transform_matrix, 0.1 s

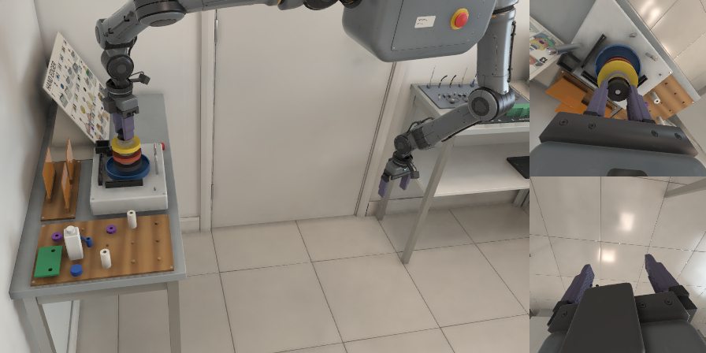R 169 -270 669, 0 0 -100, 11 -99 0, 94. L 302 648 995, 0 0 -100, -93 -37 0, 35. Base. Camera -918 796 1777, 71 -35 -61, -38 -92 8
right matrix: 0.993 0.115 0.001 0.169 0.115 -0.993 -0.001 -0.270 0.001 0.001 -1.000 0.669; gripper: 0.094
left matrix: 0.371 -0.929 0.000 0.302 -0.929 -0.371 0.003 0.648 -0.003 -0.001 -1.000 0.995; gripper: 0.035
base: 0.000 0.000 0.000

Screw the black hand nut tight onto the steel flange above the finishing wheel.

right matrix: 0.993 0.115 0.002 0.170 0.115 -0.993 -0.001 -0.270 0.002 0.001 -1.000 0.670
left matrix: 0.372 -0.928 0.003 0.303 -0.928 -0.372 0.004 0.647 -0.003 -0.005 -1.000 0.995; gripper: 0.046
